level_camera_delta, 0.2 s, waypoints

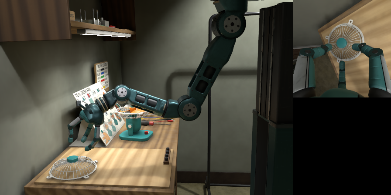R -266 371 1065, -46 89 -3, 80 43 43, 62, tips 0 -39 153, 34 20 152, -34 20 153. Base. Camera 495, -1 19 98, 100 3 0

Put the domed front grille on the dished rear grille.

R483513498502500475501t500500500i500500501m501500500
